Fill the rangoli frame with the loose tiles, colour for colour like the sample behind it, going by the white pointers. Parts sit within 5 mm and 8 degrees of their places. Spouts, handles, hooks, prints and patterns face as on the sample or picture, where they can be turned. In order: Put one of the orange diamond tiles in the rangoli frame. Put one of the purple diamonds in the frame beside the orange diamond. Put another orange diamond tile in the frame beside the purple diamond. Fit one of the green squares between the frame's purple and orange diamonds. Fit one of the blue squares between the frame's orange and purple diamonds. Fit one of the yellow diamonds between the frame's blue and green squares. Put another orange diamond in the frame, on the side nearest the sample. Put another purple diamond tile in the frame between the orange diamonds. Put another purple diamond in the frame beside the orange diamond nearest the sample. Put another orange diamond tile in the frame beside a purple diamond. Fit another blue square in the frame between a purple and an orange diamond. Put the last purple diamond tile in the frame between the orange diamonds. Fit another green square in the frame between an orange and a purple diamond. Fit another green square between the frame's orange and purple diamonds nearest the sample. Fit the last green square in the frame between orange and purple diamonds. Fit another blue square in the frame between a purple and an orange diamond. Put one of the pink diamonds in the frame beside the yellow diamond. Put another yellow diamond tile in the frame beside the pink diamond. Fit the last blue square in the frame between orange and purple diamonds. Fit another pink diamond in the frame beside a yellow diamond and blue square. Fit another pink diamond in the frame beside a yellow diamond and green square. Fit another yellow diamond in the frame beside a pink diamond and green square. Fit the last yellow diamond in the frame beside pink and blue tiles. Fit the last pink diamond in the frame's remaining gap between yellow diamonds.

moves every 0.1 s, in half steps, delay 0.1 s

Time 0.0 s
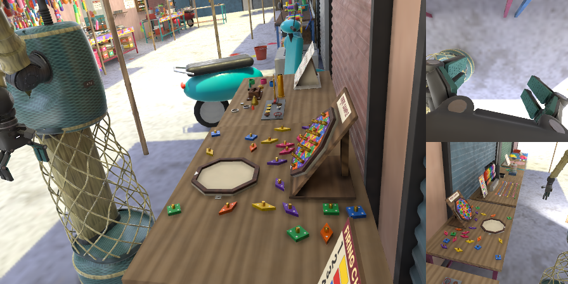C524 R333607481501600500450500413112e313446538

hold
B504500502
B516500508
B530500516
R511504497 B542501523
B551501528
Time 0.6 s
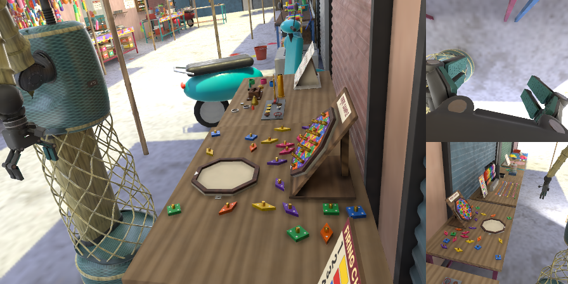C524 R351607477501600500454500411112e328446532

R506500501 B555501528
B554501528
B548501526
B538501521
B525501513
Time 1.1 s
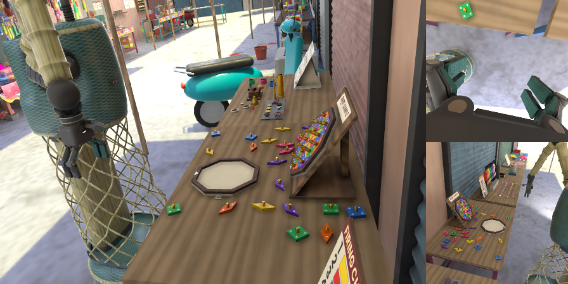C524 R394608471500600500463500407112e365446524

R491494504
R489494503
hold
hold
hold
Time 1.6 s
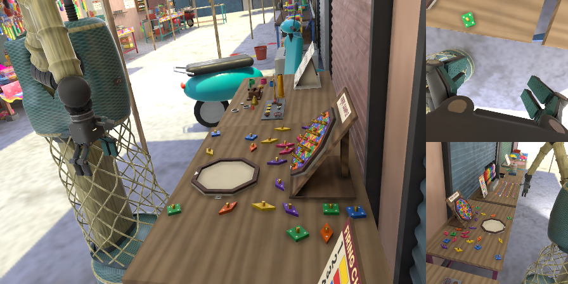C524 R397607471501600500463500407112e368446524

hold
hold
hold
hold
hold
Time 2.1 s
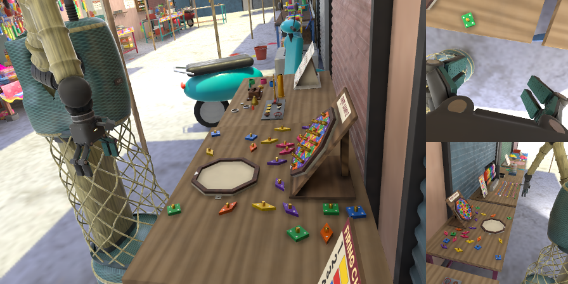C524 R397607471501600500463500407112e368446524

R500480500500500500460
R502458501500498500460
R519446508499492502460
R541448513499484502466
R566458517502478501500
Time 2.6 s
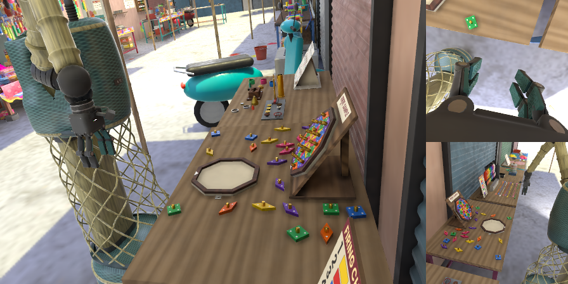C524 R401597472500600499469500405060e367441531

R583468519502472501500
R593470520500470500500
R601470524501470498500
R606468527501468498500
R604468526500468500500
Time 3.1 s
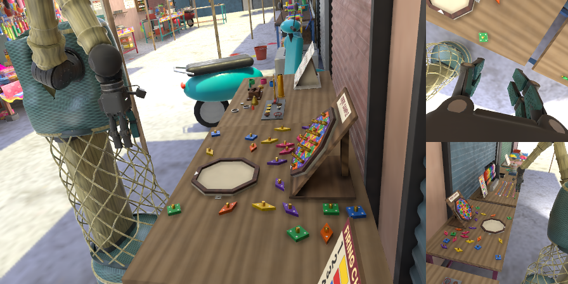C524 R427588478500600500497500400060e373441536

R605470524500470500500
R605470524501470498500
R604470526501470498500e532514503
R602470525501470498500e534516504
R602476525501470498500e539520498
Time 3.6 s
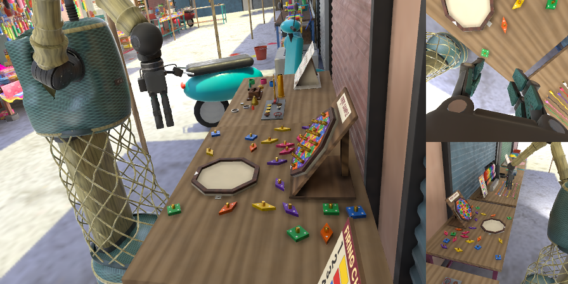C524 R455579484499600500526500403060e383444538

R603484523501470498500e542526493
R601494522501468498500e546532490
R595500521501470498500
R580500520501472498500
R564500516501472498500
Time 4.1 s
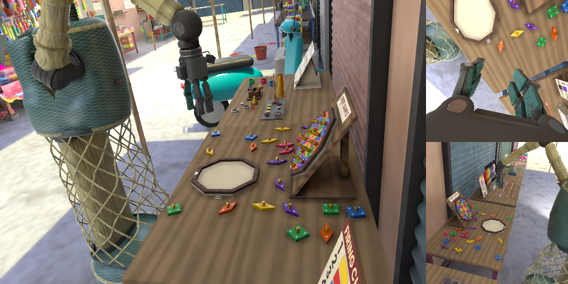C524 R482577490499600500553500415060e395453537

R542500511501478498500
R524500506499486497500
R510504503
R502506501
R499504502
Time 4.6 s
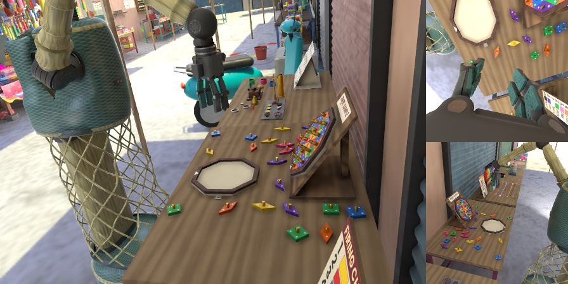C524 R488578491500600500562500422060e398456535

hold
hold
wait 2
R500502500
R500508500e501510498
R500516500e500518500
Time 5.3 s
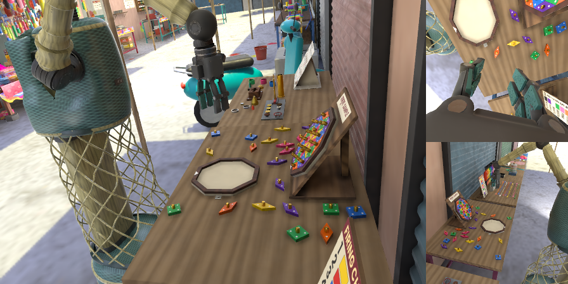C524 R488579491500600500562500422060e398456535

R500524500e500526500
R502530501e500532500
R501536503e500538500
R499544502e503542499
R499550502e505544498
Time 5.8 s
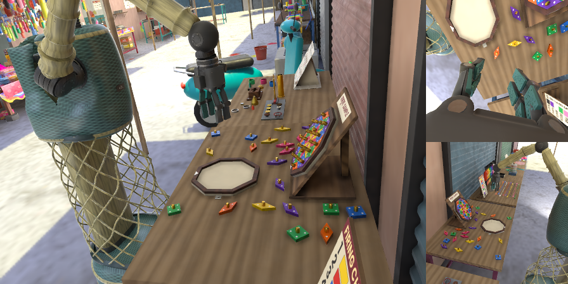C524 R488588491500600500562500422060e398466535

R500548500e504544497
R500542500e501542498
R499538502e500540500
R499538502e500540500
R500536500e500540500
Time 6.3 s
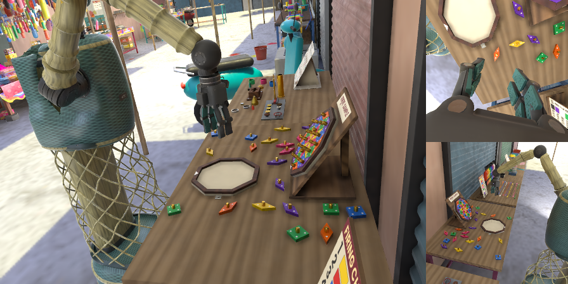C524 R488601491500600500562500422060e399477534

R500538500e500542500
R500542500e500544500
R501544503e502544501
R501540503e500542500
R499540502e500542500
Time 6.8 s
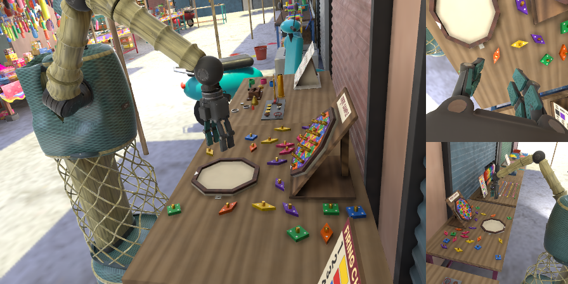C524 R488612491500600500562500422060e399489534

R500544500e501544498
R500542500e501542498
R500538500e500540500
R499538502e500540500
R499538502e500542500
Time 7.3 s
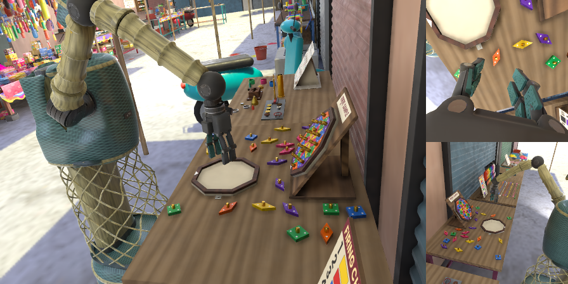C524 R488624491500600500562500422060e399500534

R500540500e500542500
R500542500e502542501
R500542500e502542501
R499540502e500542500
R499540502e500542500
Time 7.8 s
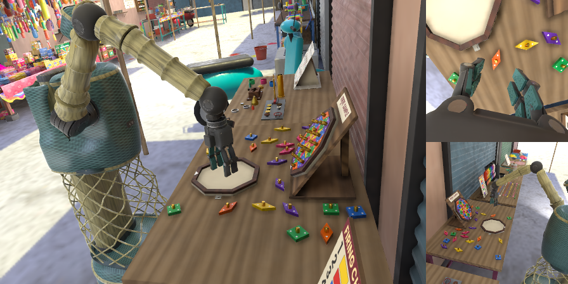C524 R488635491500600500562500422060e399512534

R500540500e501542498
R502540501e501542498
R502540501e500542500
R499540502e500542500
R499538502e500540500
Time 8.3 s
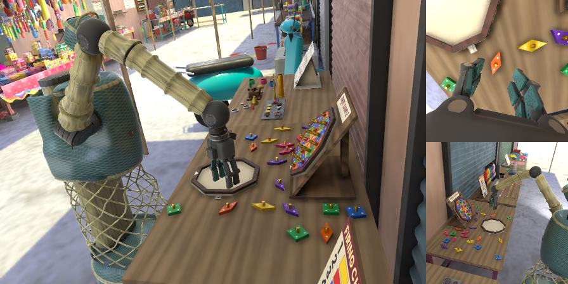C524 R488647491500600500562500422060e399523534

R500534500e499538502
R500528500e496536503
R500520500e497528501
R500510500e500514500
R499504502
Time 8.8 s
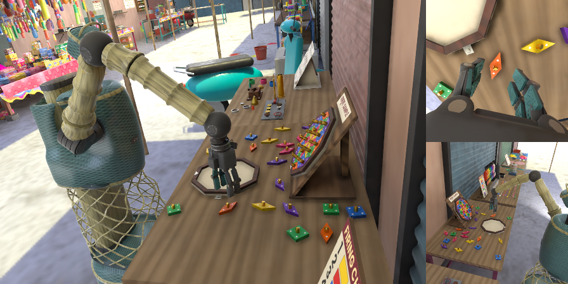C524 R488653491500600500562500422060e398531535

hold
hold
hold
R498514499502500501466
R496526498
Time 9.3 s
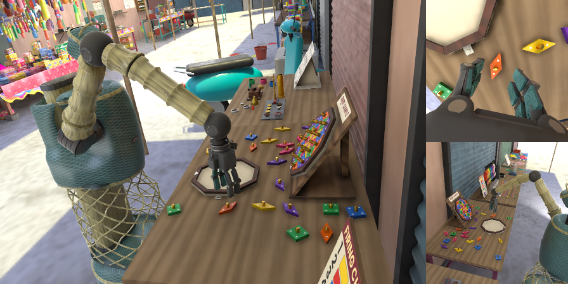C524 R488654491500600500562500422059e399532534

R494536494
R493536496
R494526499
R498516499
R498506499
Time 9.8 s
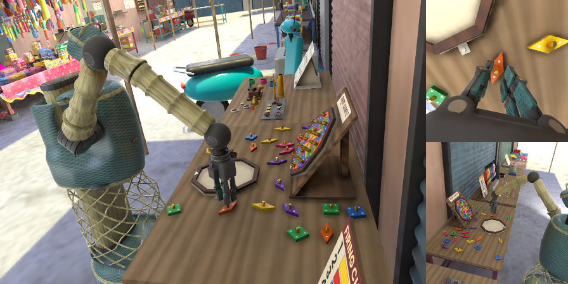C524 R487662490500600501562501422026e401534532

R497502501500498500500
hold
hold
R499514502
R496528503
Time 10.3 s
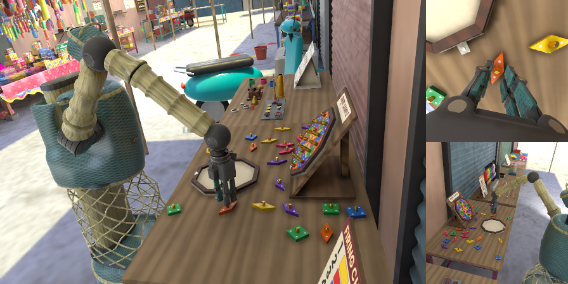C524 R486663490500600501563501422026e401535531

R497528501497498501500
R500518500
R501506503500500500500
hold
hold
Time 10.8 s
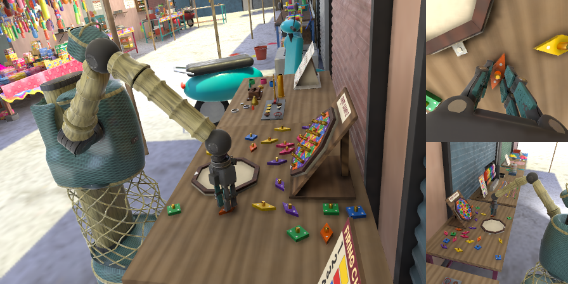C524 R486668490500600500563500423026e402537531

R500500500500500500474
hold
hold
hold
R499496502
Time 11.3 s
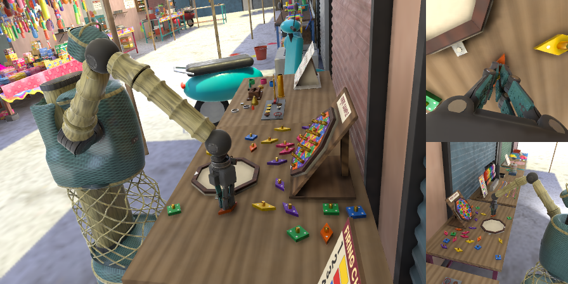C524 R486668490500600500563500423006e402537531

R499480502
R500462504
R500450518500504500500
R500450538500510500500
R498462564500514500500
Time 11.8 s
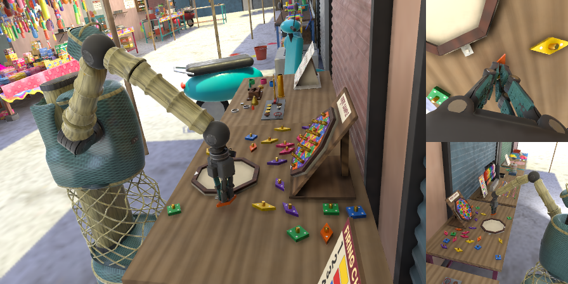C524 R486658494500600500560500420006e399531535

R496476584499516502500
R495490595499516502500
R496496602500516500500e505474575
R495500604502518501500e506476578
R493498603502518501500
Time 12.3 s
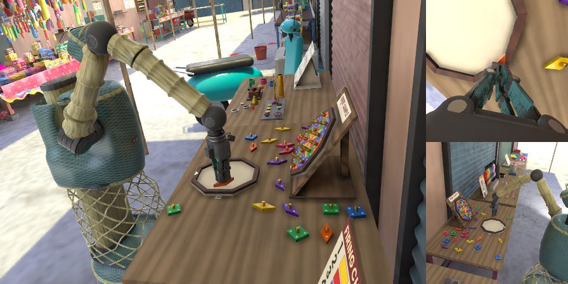C524 R485655520500600500547500412006e400523556

R495500604500518500500
R495500604500516500500
R495500604502516501500
R495498604502518501500
R493500603502518501500
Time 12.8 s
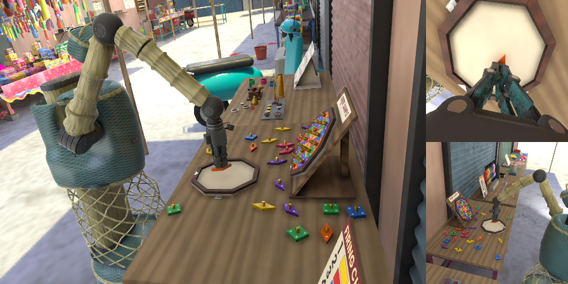C524 R483655548500600500531500405006e400518577

R493500603500516500500
R495502590500516500500
R495506574502516501500
R498514551502512501500e502502510
R498524529502508501500
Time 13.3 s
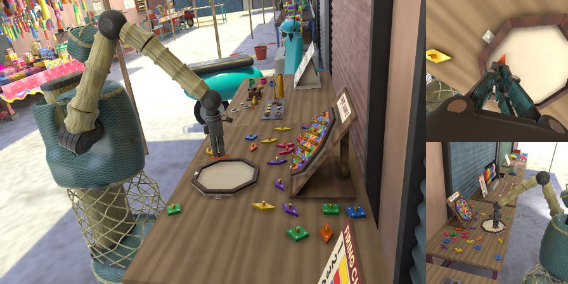C524 R482657571499600499517499402006e399517592

R499524511
R500516504
R499508502
R498506499
hold
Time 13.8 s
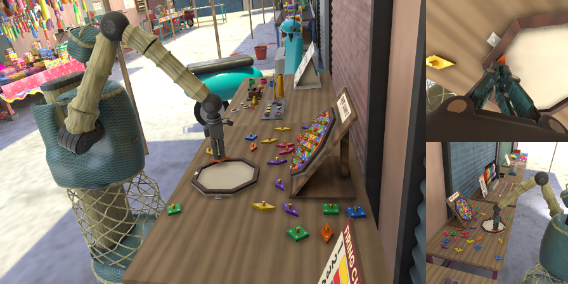C524 R482661572499600500516500401006e401519591

hold
hold
R503500499498494499500
R505502498499490497500
R505504498501490498500
R505504498500490500500
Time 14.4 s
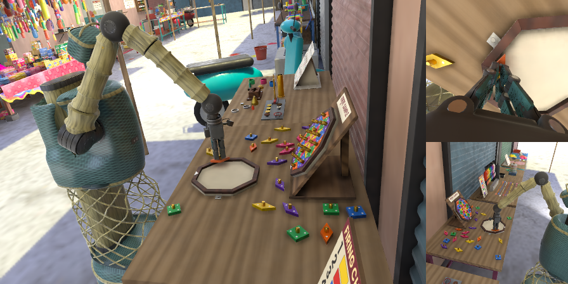C524 R482662572500600500521500402006e402519589

R503504499
R502504501
R500506500
R500508500
R498510504
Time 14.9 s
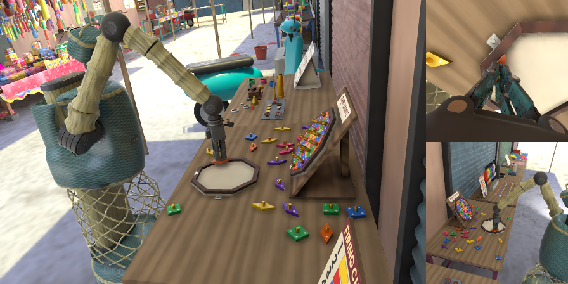C524 R483663572500600500524500403006e403520588

R499508506
R500508504
R499508502500500500510
R499506502500500500509
hold
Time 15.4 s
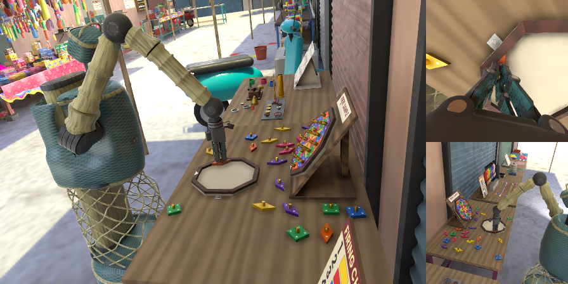C524 R483666572500600500524500403014e404521589

R500500500
R500496500
R500480500
R503462499500500500511
R518460496500502500500
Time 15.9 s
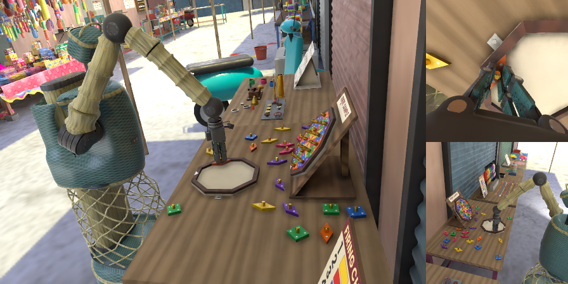C524 R483663572500600500524500403015e402519589

R540470492500506500500
R567488488500508500500
R587498485500510500500
R598502482500510500500e558546467
R605502481500510500500e561552462
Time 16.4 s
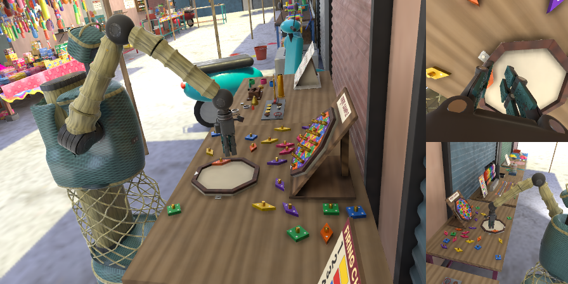C524 R499658569500600500517500402026e411526586

R609502479501512498500
R608502480499512497500
R604500483498510499500
R598500482500510500500
R585502484501510498500
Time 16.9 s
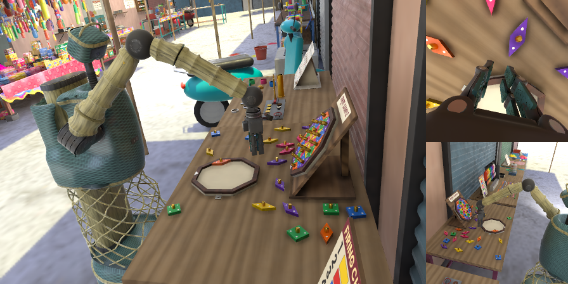C524 R528657564499600500507500400026e428544582

R568504486499510497500
R545514492499508497500
R527526496e518530487
R513524498499502497500e508516481
R503512499e500504482
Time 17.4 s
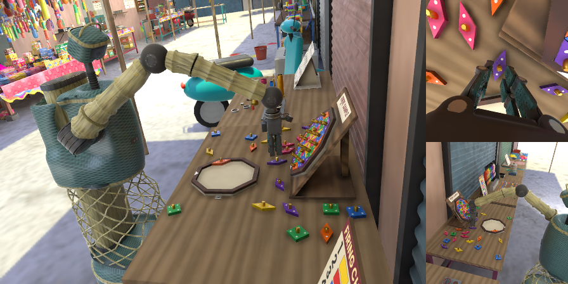C524 R542662561499600500500500400026e436555578

R497502501
hold
hold
R499514497
R499526497
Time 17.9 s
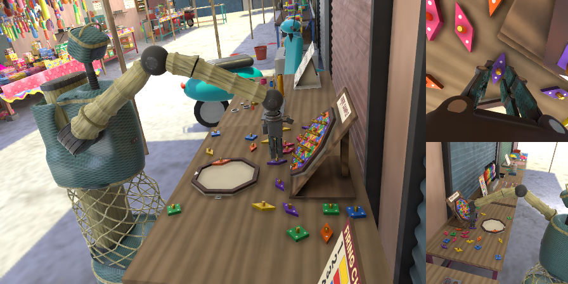C524 R542663561500600500500500400026e436555577

R499526497
R500514500
R500504500
hold
R500500500500500500474
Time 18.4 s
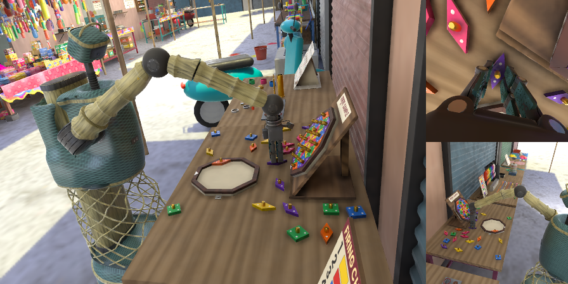C524 R542667560500600500500500400026e437557576

hold
hold
hold
R500496500
R500480500
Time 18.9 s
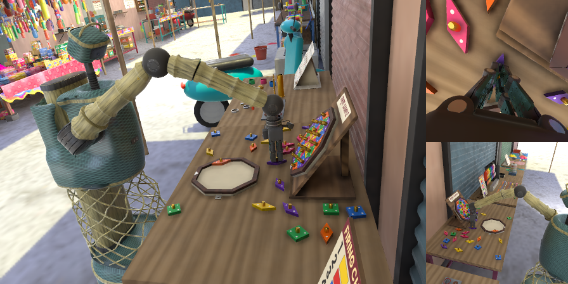C524 R542667560500600500500500400006e437557576

R497462501500498500500
R481450501500492500500
R463452501502484501500
R442464499502476501500
R426482499500472500500
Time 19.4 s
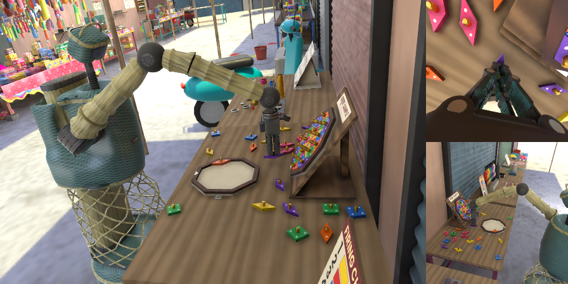C524 R537657560500600500509500400006e429546575

R413494501500470500500
R405496499499468502500
R402498500501468503500
R402498500501470503500
R404498501500470500500
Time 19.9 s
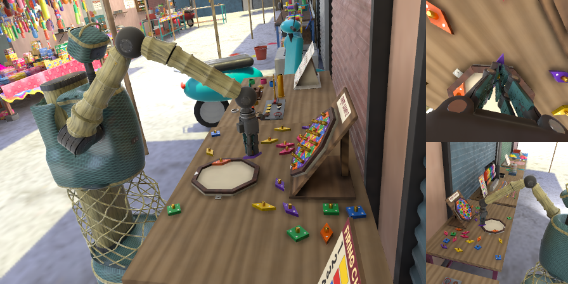C524 R512656561501600500537500407006e413530569

R404498501500468500500
R403496499501468503500
R405498499501470503500
R404498501499470502500
R404498501499470502500
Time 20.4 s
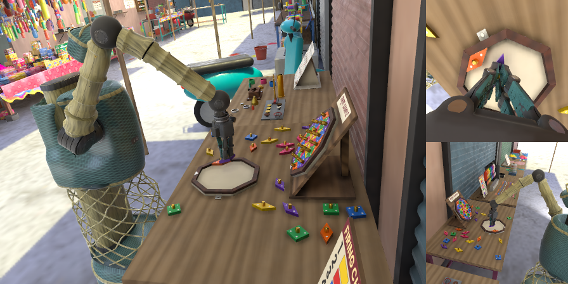C524 R485656561501600500563500422006e395518562

R416500501502470501500
R430504499502472501500
R454516498499480502500
R472524501499486502500
R489524503
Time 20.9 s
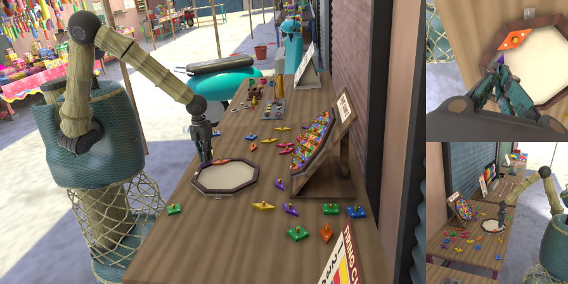C524 R466658561500600500580500440006e386514556

R497518501
R500510500
R500504500
hold
hold
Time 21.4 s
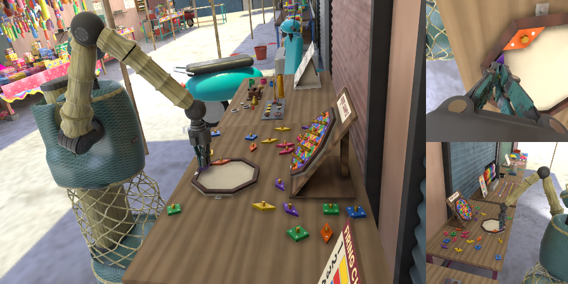C524 R466662561500600500581500441006e387515556

hold
R502502501
R504504502500498500500
R504506502
R502508501
R499510502
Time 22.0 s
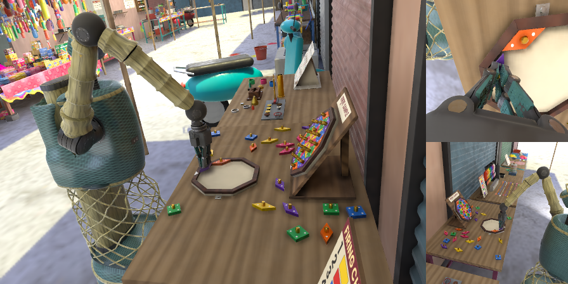C524 R466663561500600500581500442006e389516556

R496510503
R496510503
R496510503
R499508502500500500510
R500502500500500500509
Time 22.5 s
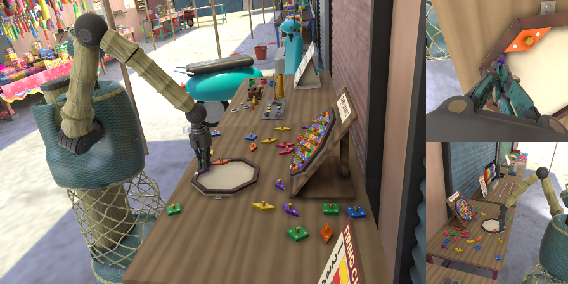C524 R466666562500600500581500442007e390517556

hold
hold
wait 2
R500480500
R503460504500500500511
R514460512500498500500
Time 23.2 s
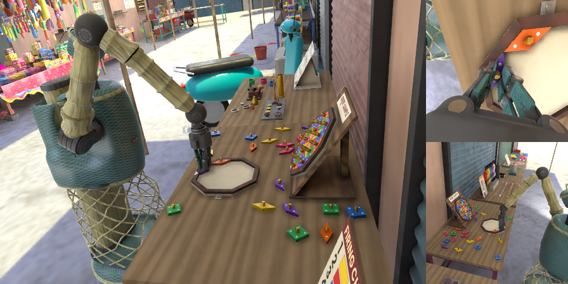C524 R466663562500600500581500442015e387515556

R531472523500494500500
R552486539500490500500
R566496551500488500500
R577500559500488500500
R583502562500488500500
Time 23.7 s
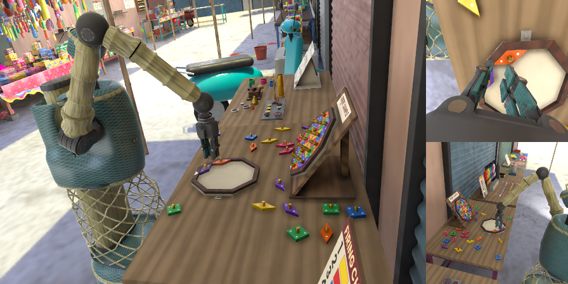C524 R478658571500600500586500448026e395519561

R584502563500488500500
R583502565501488498500
R583502565501488498500
R583500562501488498500
R581500561501488498500
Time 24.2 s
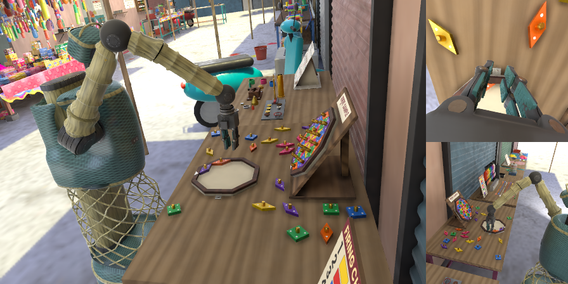C524 R501658588499600499591500458026e412529569

R577502559501488498500
R566502551501488498500
R551502541501490498500
R533512527501492498500
R519522515501494498500
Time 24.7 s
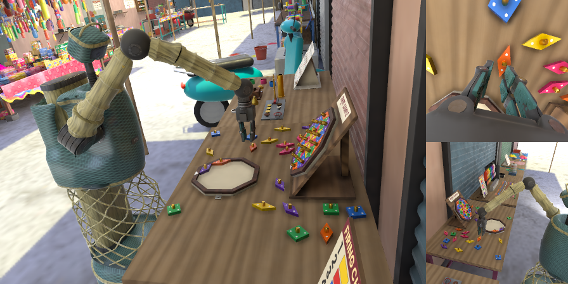C524 R519658602500600499595500468026e423539576

R509522505
R503512499
hold
hold
R500500500
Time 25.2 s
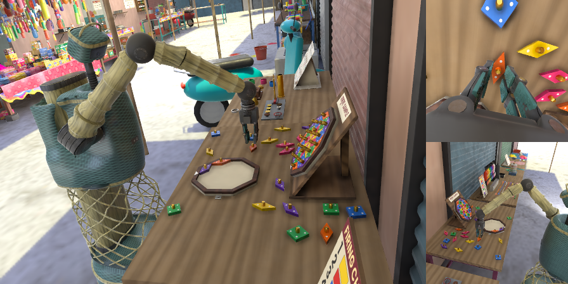C524 R521662603500600500595500470026e425541576

hold
R500502500
R502514501
R505528503
R504528502
R502518501
hold
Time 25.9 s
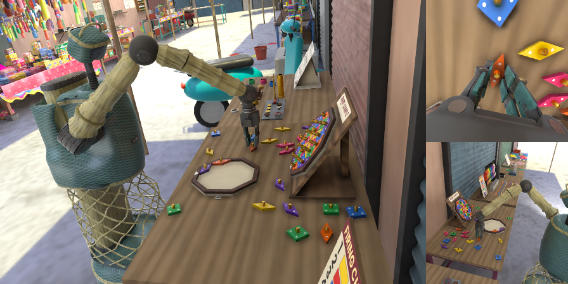C524 R522667603500600500595500470026e427543576

hold
R500500500500498500474
hold
hold
hold
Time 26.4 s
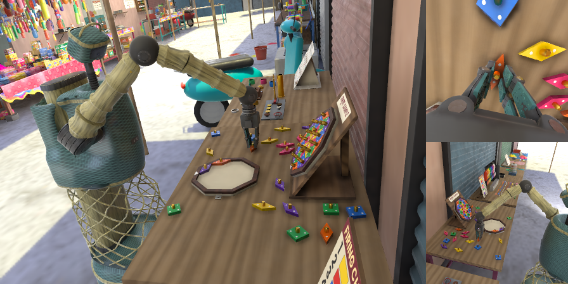C524 R522668603500600500596500471007e427544576

R500496500
R500480500
R496462498
R485452485500496500500
R473452470500492500500
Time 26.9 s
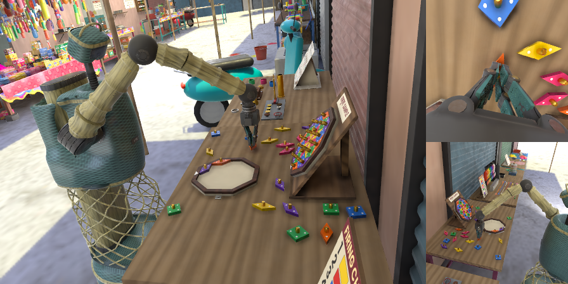C524 R521662603500600500596500471006e424540575

R456464451502490501500
R440478439501486503500
R431490429499484502500
R427496425500486500500
R424500421500486500500
